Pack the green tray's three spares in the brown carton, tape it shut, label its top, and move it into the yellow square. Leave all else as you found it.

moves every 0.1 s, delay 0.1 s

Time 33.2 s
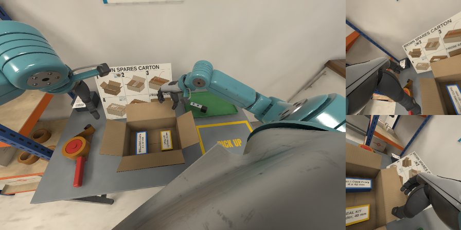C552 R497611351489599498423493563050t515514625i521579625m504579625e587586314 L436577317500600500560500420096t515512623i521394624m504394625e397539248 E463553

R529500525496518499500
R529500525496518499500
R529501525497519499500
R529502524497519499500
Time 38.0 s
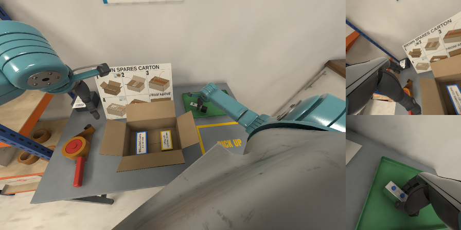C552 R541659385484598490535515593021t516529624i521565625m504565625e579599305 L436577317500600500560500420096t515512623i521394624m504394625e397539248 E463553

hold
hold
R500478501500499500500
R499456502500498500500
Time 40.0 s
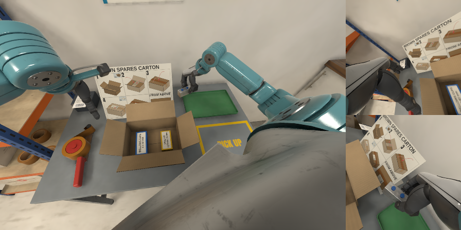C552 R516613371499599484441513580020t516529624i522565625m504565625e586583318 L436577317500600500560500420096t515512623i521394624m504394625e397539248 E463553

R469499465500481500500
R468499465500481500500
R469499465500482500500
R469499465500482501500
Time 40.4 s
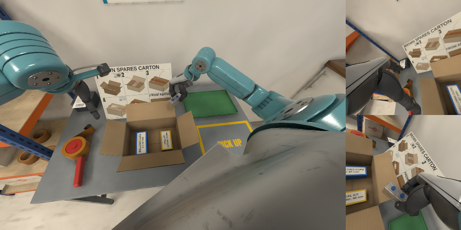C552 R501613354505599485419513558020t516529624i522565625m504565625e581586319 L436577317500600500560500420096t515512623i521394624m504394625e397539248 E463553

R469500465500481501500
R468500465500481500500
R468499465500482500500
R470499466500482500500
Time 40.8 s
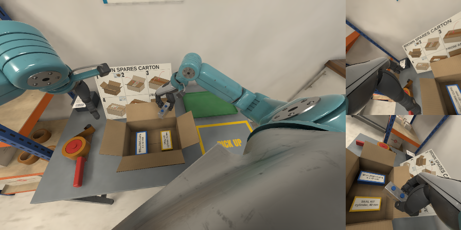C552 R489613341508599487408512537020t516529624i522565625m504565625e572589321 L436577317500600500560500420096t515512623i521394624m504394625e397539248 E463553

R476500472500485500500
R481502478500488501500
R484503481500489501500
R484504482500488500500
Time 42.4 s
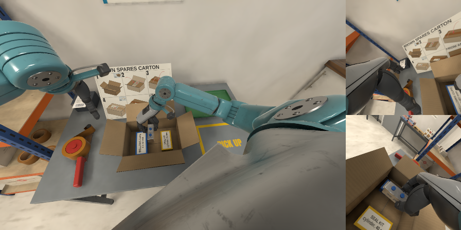C552 R474630324513599493402512487020t516529624i522565625m504565625e560596319 L436577317500600500560500420096t515512623i521394624m504394625e397539248 E463553

R500544499
R500542500
R500539500
R500536500
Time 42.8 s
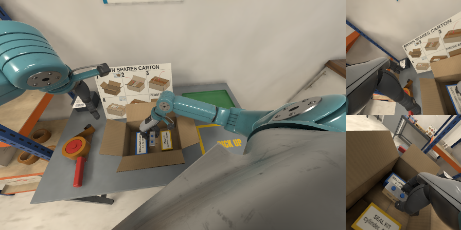C552 R474648324513599493402512487020t516529624i522565625m504565625e560600314 L436577317500600500560500420096t515512623i521394624m504394625e397539248 E463553

R500530500
R501523499
R504523499
hold
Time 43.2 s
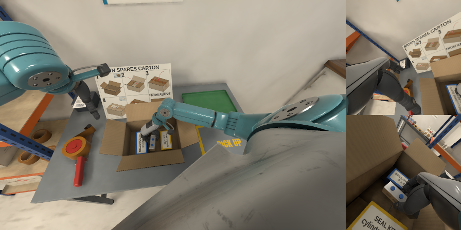C552 R473654325508600494401507487020t519524625i521561624m505558622e560602313 L435576317500600500560500420096t515512623i521394624m504394625e396539249 E463553

R504520499
R503519499498500494500t499531489m500500501
hold
Rt501527491i499486495m500494497
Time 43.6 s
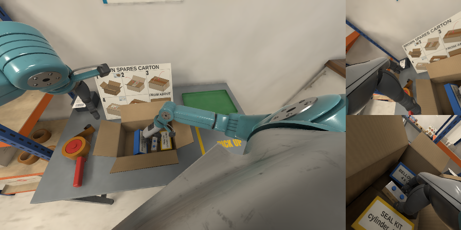C553 R475659324511599493401511487020t518527624i521563625m504561624e560602311 L436577317500600500560500420096t515512623i521394624m504394625e397539248 E463553

Rt501524492i499484494m500491496
R500499499
R499496500
R500495500t501519495i499488496m500493497
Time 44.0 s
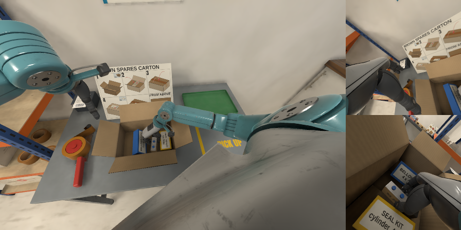C553 R475658324513599493402512487020t517527624i521563625m504561624e559602311 L436576317500600500560500420096t515512623i521394624m504394625e397539248 E463553

R500496500t500506499i500496499m500498499
Rt500499500i500501500m500501500
Ri500502500
Rt500499500i500502500m500502500
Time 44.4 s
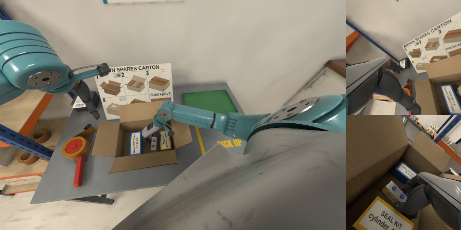C552 R474657324513599493402512487024t517525625i521565625m504563624e559602312 L436576317500600500560500420096t515512623i521394624m504394625e397539248 E463553

Rt500498500i500502500m500502500
Rt500496499i500504500m500506500
Rt499496499i500504500
Rt498498500m500504501
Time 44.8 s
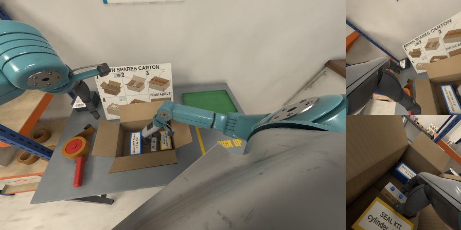C552 R474657324513599493402512487031t517522624i521569625m504568624e559602312 L436577317500600500560500420096t515512623i521394624m504394625e397539248 E463553

Rt498500501m500502501
R500498500
R500490500t499501500i500501500
R500481501
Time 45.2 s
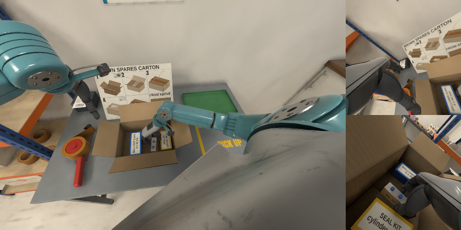C552 R474656324513599493402512487033t515522625i521570625m504570625e560602312 L436577317500600500560500420096t515512623i521394624m504394625e397539248 E463553

R500475500m500501500
R500473500
R500471500
R499468500
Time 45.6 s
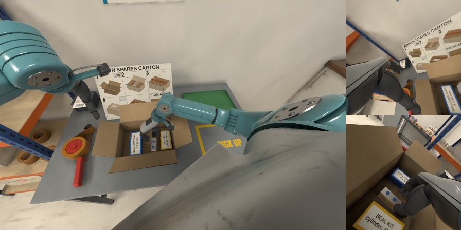C552 R474644324513599493402512487033t515523624i521571625m504571625e560599315 L436577317500600500560500420096t515512623i521394624m504394625e397539248 E463553

R498460500
R498453500
R497450500
R497452500e487490513
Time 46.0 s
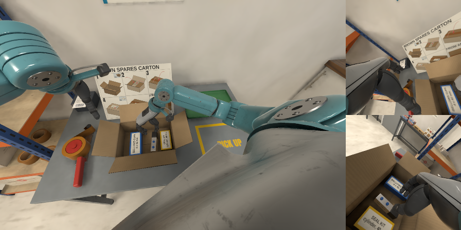C552 R474625324513599493402512487033t515523624i521571625m504571625e558594321 L436577317500600500560500420096t515512623i521394624m504394625e397539248 E463553

R499470499
R500489500
R500499500
hold
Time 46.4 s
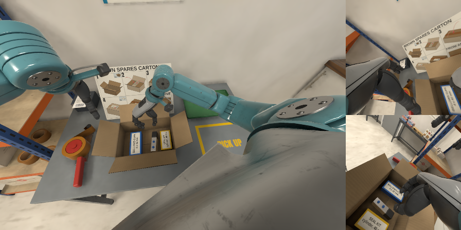C552 R473617324513599493402512487033t515523624i521571625m504571625e556593323 L436576317500600500560500420096t515512623i521394624m504394625e397539248 E463553

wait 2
B499501496
B496503484
B492506468
B489508453
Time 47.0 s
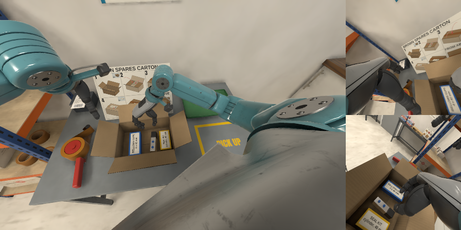C553 R473617324513599493402512487033t515523624i521571625m504571625e558593321 L436577317500600500560500420096t515512623i521394624m504394625e397539249 E463553

B486510442
B484512436
B484513434
B485512436
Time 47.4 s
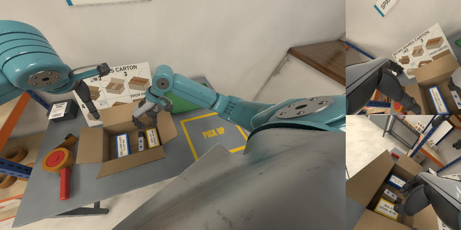C553 R473617324513599493402512487033t515523624i521571625m504571625e558593320 L436576317500600500560500420096t515512623i521394624m504394625e397539250 E463553

B486510444
B489508455
B493505470
B497502486
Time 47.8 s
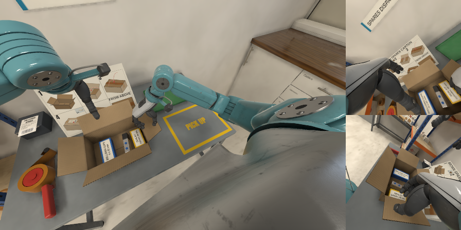C552 R473617324513599493402512487033t515523624i521571625m504571625e556593322 L435576317500600500560500420096t515512623i521394624m504394625e397539249 E463553

hold
hold
hold
hold
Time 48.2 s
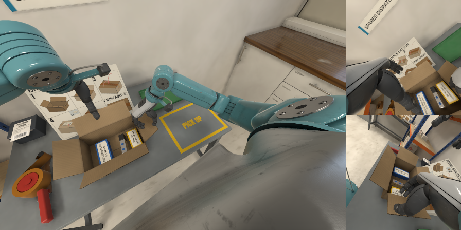C553 R473617324513599493402512487033t515523624i521571625m504571625e556593323 L436576317500600500560500420096t515512623i521394624m504394625e397539248 E463553

E501500
E514500
E541501
E575502
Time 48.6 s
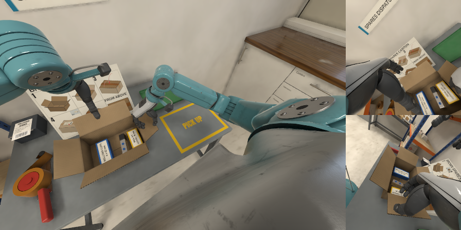C553 R476617325513599492401512490033t515523624i521571625m504571625e559593321 L438576319500600500558500418096t515512623i521394624m504394625e397539251 E465553

E603503
E616504
E611503
E587503
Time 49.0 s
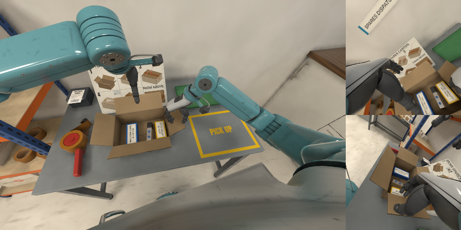C553 R517617326509599488406512532033t515523624i521571625m504571625e591593288 L480576337500600500518500402096t515512623i521394624m504394625e415539292 E489553

E553502
hold
hold
hold
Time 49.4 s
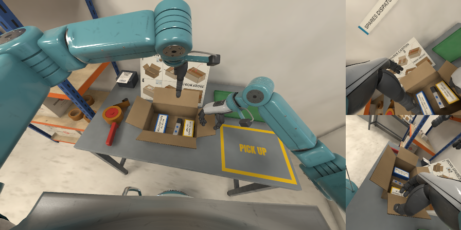C554 R539617319505599486417512554033t515523624i521571625m504571625e602592265 L506576338500600500494500400096t515512623i521394624m504394625e432539311 E503554

hold
hold
hold
R504499503499506504500t500496500i500504500m500504500 L487507503499501495500t500497501i500503501m500503500
R509498505498512508500t500491500i500509500m500509500 L473515507499502491500t500496501i500505501m500505500
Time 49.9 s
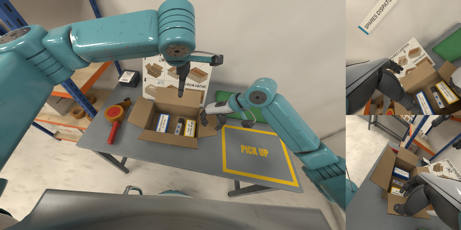C554 R540617319503599485418511557035t515522624i521572625m504572625e602593264 L505577339502600499493500400096t515511623i521395624m504394625e429540311 E503554

R510498506498515510500t500486500i500514500m500514500 L466519508498502489500t500495501m500505500
R509498506498516510500t500483500i500516500m500516500 L467519508498503489500t500495500i500506500m500505500
R510498506498515509500t500482500i500517500m500517500 L468519508498503489500t500494500i500505500m500505500
R511498506498515509500t500483500i500514501m500517500 L468518508498502489500t500495500i500505500m500505500
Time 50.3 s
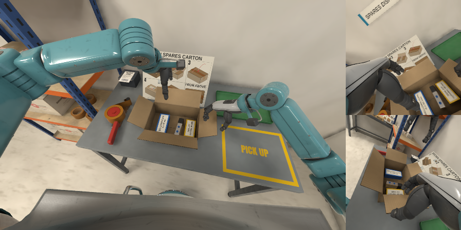C554 R544616322485597484432502573073t515503625i521591625m504591626e605594257 L492585342518598496489499401087t516504624i521403625m504401625e408549304 E503554

R510498506498515510500t500485499i500514499m500515500 L467519508498502489500t500494500i500505500m500505500e457514474
R510498505498515510500 L468519508499502488500t500494500i500505500m500505500e460511472
R510499505498515509500 L468519508498502488500t500494500i500505500m500505500
R510499505498515509500 L468519508498503489500t500494500i500505500m500505500
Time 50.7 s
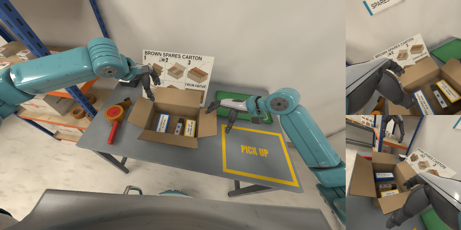C554 R548615325466593486453496588096t515489623i521605624m504606626e606596251 L477594346537593492485498401072t516496624i521410625m504408625e392555293 E503554

R510500506498515510500 L467520508498503489500t500495500i500505500m500505500
R510500506498515510500i500501500 L466521508498503488500t500495500i500505500m500505500
R510500505498515509500 L464521509498503487500t500495500i500505500m500505500
R510501505498515509500 L462522509498502487500t500495500i500505500m500505500
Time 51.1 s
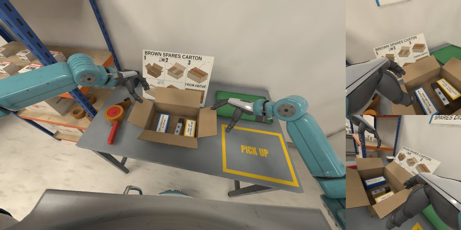C554 R551614327452587492472493596096t515488623i521605625m504606626e606598244 L465601349550586488480498402061t516491624i521416625m504414625e381558281 E503554

R509501505498515509500 L464521509498502487500t500495500i500505500m500505500
R509501505498515510500 L468520509498502489500t500496500i500505500m500505500
R510502504498515510500 L472517508499502490500t500496500i500505500m500505500
R510503504498515509500 L475515506499502491500t500496500i500505500m500505500
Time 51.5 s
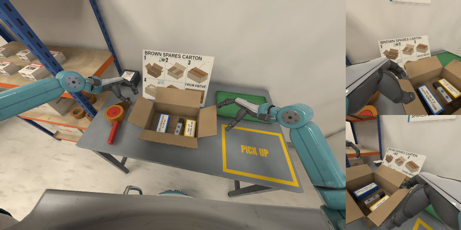C554 R555614329439579502495494600096t515488623i521604625m504606626e604601238 L451609352563576485478499403049t516485624i521422625m504420625e378562275 E503554

R509502505498515509500 L474516506498502491500t500496500i500505500m500505500
R508502505498515509500 L473517507498503490500t500496500i500505500m500505500
R509502505498515510500 L482512505t500496500i500505500m500505500
R509502504498514509500 Lt500496500i500505500m500505500
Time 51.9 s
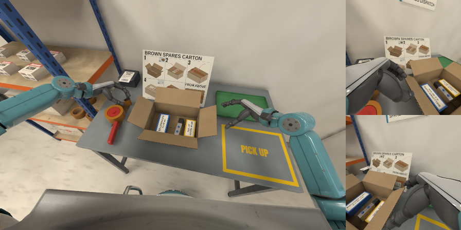C554 R558615332430570514517498598096t515488623i521604625m504606626e600605233 L441615355572567481474500403038t516481624i521429625m504427625e380568274 E503554

R505501502499509505500 L501499500501500500500t500496500i500505500m500505500
Lt499496500i500505500m500505500
Lt499496500i500505500m500505500
R500500500500500500500 Lt500496500i500505500m500505500
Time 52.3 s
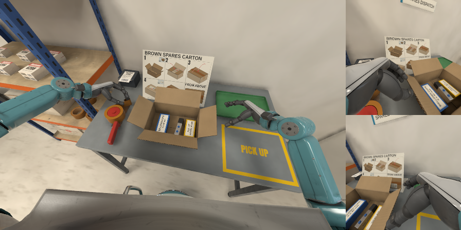C554 R560615333428567519525500597096t515488623i521604625m504606626e598606231 L441615355572567481474501403027t515476624i521435625m504433625e380568274 E503554

Lt500495500i500505500m500505500
L500500499t500495500i500505500m500505500
Lt500495500i500506500m500505500
Lt500495500i500506500m500505500
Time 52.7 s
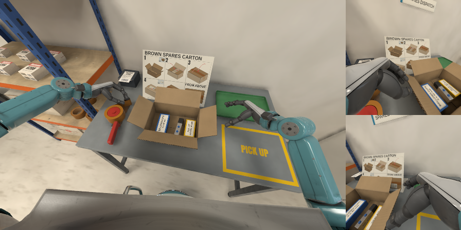C554 R560615333428567519525500597096t515488623i521604625m504606626e598606231 L441615355572567481474500403015t515470624i521441626m504439625e380568273 E503554

Lt500495500i500506500m500505500
Lt500495500i500506500m500505500
Lt500495500m500505500
Lt500495500i500503499m500505500
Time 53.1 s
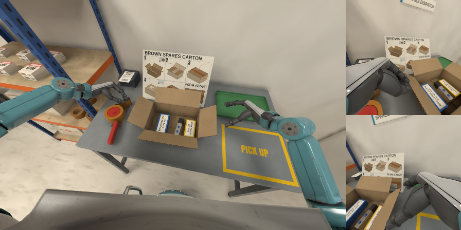C554 R560615333428567519525500597096t515488623i521604625m504606626e598606231 L441615355572567481474500403003t515464624i521448626m504446626e380568273 E503554

Lt500495500m500504500
Lt500495500
Lt500498499i500501499
Lt501489496i499508497m500504498
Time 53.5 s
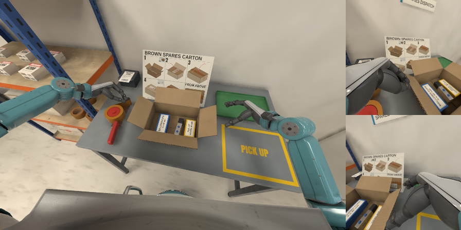C554 R560615333428567519525500597096t515488623i521604625m504606626e598606231 L441615355572567481474500403000t515460625i521449625m504449626e380568273 E503554

Lt502478491i498516494m500508496
Lt502479491
Lt502488495i498509496m500503498
Lt501501500i497499500m500499500
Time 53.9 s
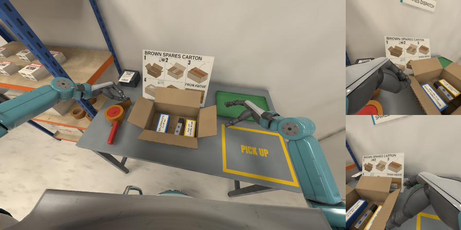C554 R560615333428567519525500597096t515488623i521604625m504606626e598606231 L441615355572567481474500403000t514455623i524454624m503452624e380568273 E503554

Lt501503501i497497501m500498501
Lt501500500i499500500m500499500
Lt501500500
hold
Li500501499
hold
